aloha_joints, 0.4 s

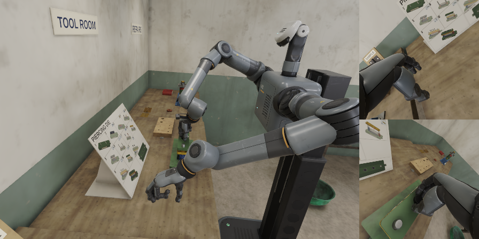R joints 120 16 -123 83 -72 78 -35, 494 5 142, 2 0 -100, 35 -94 1, 29, tips 17 24 124, 26 69 125, 6 69 125, -13 40 66. L joints 31 104 -64 120 46 -27 62, 520 421 113, 0 0 -100, -100 -4 0, 65, tips 17 -6 123, 27 -87 125, 6 -87 125, -13 -40 66. Torso joints 688. Base. Camera 451 976 633, 7 -92 -38, -99 -10 6
[0.550, 1.823, -1.112, 2.092, 0.804, -0.480, 1.091, 0.68, 0.017, -0.006, 0.123, 0.027, -0.087, 0.125, 0.006, -0.087, 0.125, -0.013, -0.040, 0.066, 2.099, 0.287, -2.138, 1.451, -1.262, 1.363, -0.617, 0.30, 0.017, 0.024, 0.124, 0.026, 0.069, 0.125, 0.006, 0.069, 0.125, -0.013, 0.040, 0.066, 0.688, 0.000, 0.000, 0.000]

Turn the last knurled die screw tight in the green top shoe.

[0.550, 1.822, -1.112, 2.091, 0.805, -0.481, 1.089, 0.68, 0.017, -0.006, 0.123, 0.027, -0.087, 0.125, 0.006, -0.088, 0.124, -0.013, -0.040, 0.066, 2.081, 0.278, -2.141, 1.410, -1.226, 1.396, -0.586, 0.08, 0.017, 0.027, 0.124, 0.025, 0.066, 0.125, 0.006, 0.067, 0.124, -0.013, 0.040, 0.067, 0.688, 0.000, 0.000, 0.000]
